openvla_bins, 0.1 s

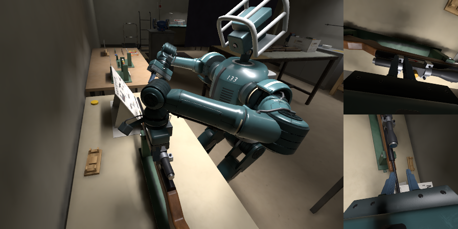R -89 -117 771, -36 92 -18, -73 -39 -56, 30. L -51 124 518, -7 83 55, -33 -54 78, 13. Base. Camera 629, 7 -83 -55

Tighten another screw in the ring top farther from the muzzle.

128 128 128 128 128 128 70 128 129 129 128 128 128 31 128 128 128
